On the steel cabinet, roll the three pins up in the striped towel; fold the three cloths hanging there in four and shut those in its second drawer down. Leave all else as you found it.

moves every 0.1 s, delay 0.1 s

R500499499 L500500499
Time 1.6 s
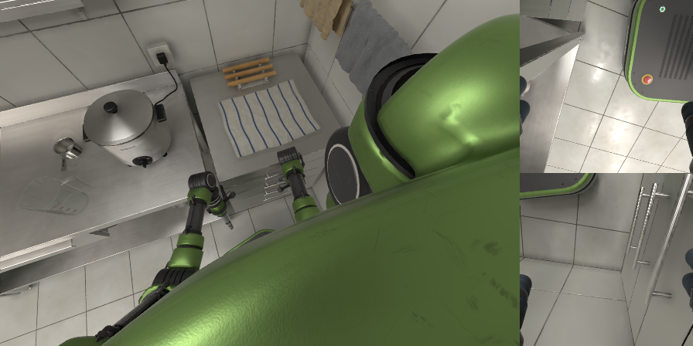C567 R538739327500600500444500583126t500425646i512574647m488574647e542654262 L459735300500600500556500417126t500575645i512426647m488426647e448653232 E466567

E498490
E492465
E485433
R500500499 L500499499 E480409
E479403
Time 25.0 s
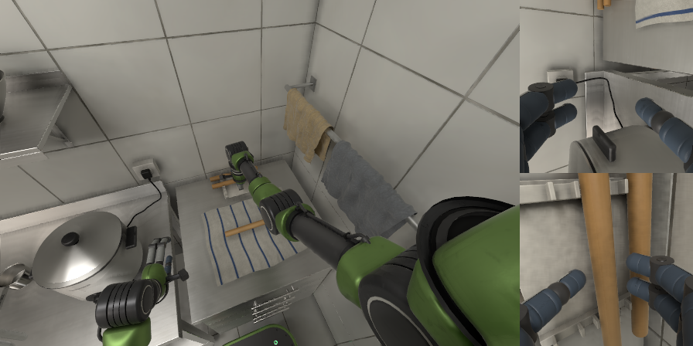C548 R472699417482585550471447580034t500474646i512525647m488525647e515624327 L430658312484546588508589455049t500534645i512467647m488467647e449657195 E480548

R498512507
R499509505
hold
hold
R501500498
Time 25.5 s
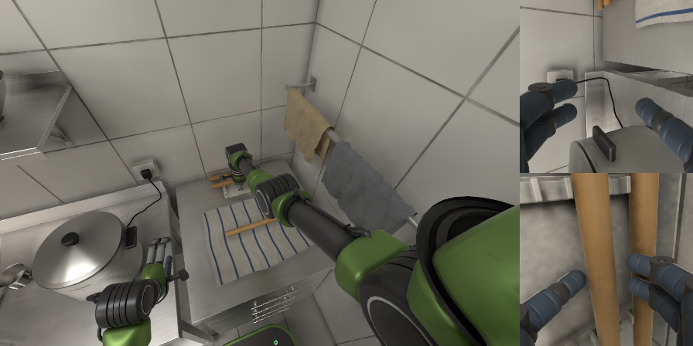C548 R471702419482585550471447580034t500474646i512525647m488525647e513615332 L430658312484546588508589455049t500534645i512467647m488467647e449657195 E480548

Rt500505500i500496500m500496500
Ri500495500m500495500
Rt500505500i500495500m500495500
Rt500505500i500495500m500495500
Rt500500499i500495500m500495500
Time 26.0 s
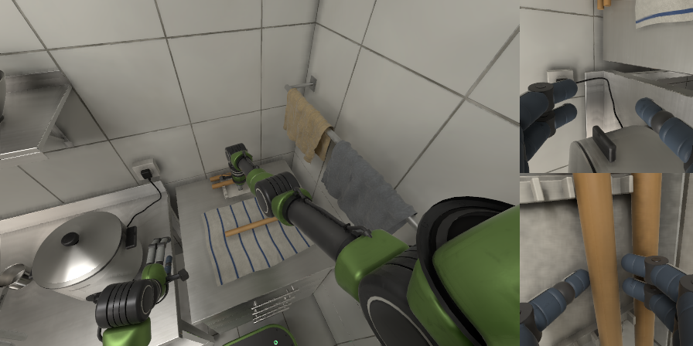C548 R471703419482585550471447580023t500479646i512519647m488519647e513615332 L430658312484546587508589455049t500534645i512467647m488467647e449657195 E480548

Ri500495500m500495500
Ri500495500m500495500
Ri500494500m500494500
Ri500499499m500499499
Rt500505498i500497498m500497498
